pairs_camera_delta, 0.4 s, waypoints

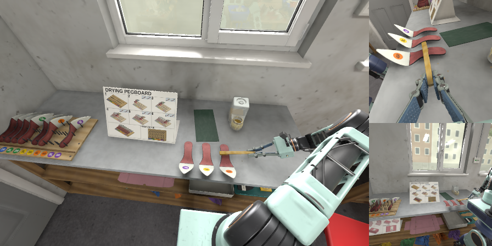R 363 162 815, -83 30 47, 5 -80 59, 13. Base. Head 6 49. Camera 762, 0 -66 -75

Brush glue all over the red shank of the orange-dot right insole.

position x=+25 y=+1 z=+0 rotation rx=-0.2 ry=+0.1 rz=-0.2 grip=-3 | base forward=+0 left=+0 turn_left=+0.0 | head pan=-0.2 tilt=-0.1
